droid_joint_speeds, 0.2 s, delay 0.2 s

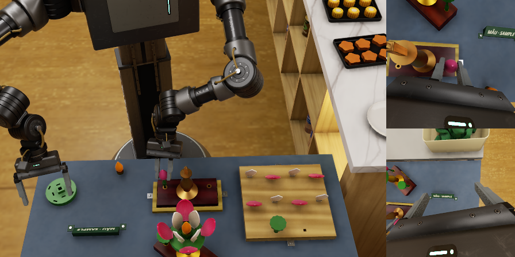R joints 81 59 -85 112 -69 -28 -44, 569 -380 260, 50 0 -87, 0 -100 0, 110. L joints 72 -1 -117 98 -51 -54 -25, 470 -43 78, 53 -23 -82, -40 -92 0, 28. Torso joints 867. Base. Camera 1326 -138 1382, -61 14 -78, 25 97 -2

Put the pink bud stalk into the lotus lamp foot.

[-0.01, 0.00, 0.00, -0.02, 0.02, 0.00, -0.02, 0.00, -0.07, -0.04, -0.21, -0.20, 0.39, 0.04, -0.23, 0.80, 0.004, 0.000, 0.000, 0.00]
